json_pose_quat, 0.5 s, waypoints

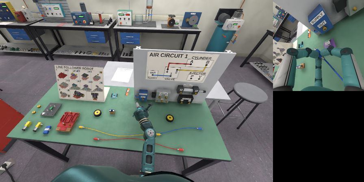R 463 352 103, 55 66 -51, -11 -55 -83, 9, tips 0 -8 133, 13 7 137, -13 8 137. Base. Head 41 46. Camera 91 52 772, 53 45 -72, 65 -76 0
{"arm": {"position": [0.463, 0.352, 0.103], "rotation": [0.439, -0.850, 0.184, -0.227], "gripper": 0.009, "thumb": [0.000, -0.008, 0.133], "index": [0.013, 0.007, 0.137], "middle": [-0.013, 0.008, 0.137]}, "base": [0.000, 0.000, 0.000], "head": [0.709, 0.800]}

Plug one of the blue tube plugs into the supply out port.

{"arm": {"position": [0.514, 0.356, 0.078], "rotation": [0.363, -0.820, 0.350, -0.270], "gripper": 0.000, "thumb": [0.000, -0.008, 0.134], "index": [0.000, 0.001, 0.128], "middle": [0.000, 0.002, 0.128]}}
